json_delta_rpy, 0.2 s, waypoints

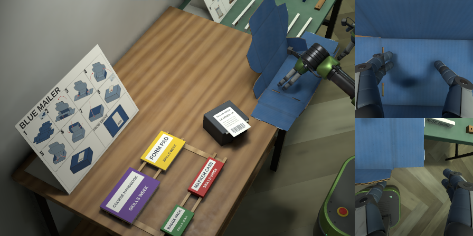R 414 -234 43, 37 -26 -89, 10 -95 31, 118, tips 0 -68 145, 12 67 147, -12 67 147. L 538 46 22, 42 3 -91, -4 -100 -5, 86, tips 0 52 145, 12 -51 147, -12 -51 147. Base. Camera 160 1466 1444, 34 -55 -76, -85 -53 0

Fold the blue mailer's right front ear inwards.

{"right": {"position": {"x": 51.6, "y": -5.5, "z": -2.8}, "rotation": {"roll": 10.7, "pitch": 6.5, "yaw": 1.1}, "grip": 0.95, "index": {"index_x": 0.0, "index_y": 0.8, "index_z": -0.7}, "middle": {"middle_x": 0.0, "middle_y": 0.8, "middle_z": -0.7}}, "left": {"position": {"x": -2.0, "y": 1.0, "z": -15.6}, "rotation": {"roll": 0.7, "pitch": 0.9, "yaw": 0.0}, "grip": 0.78, "thumb": {"thumb_x": 0.0, "thumb_y": 9.0, "thumb_z": -0.2}, "index": {"index_x": 0.0, "index_y": -0.4, "index_z": 0.0}, "middle": {"middle_x": 0.0, "middle_y": -4.4, "middle_z": 0.4}}}
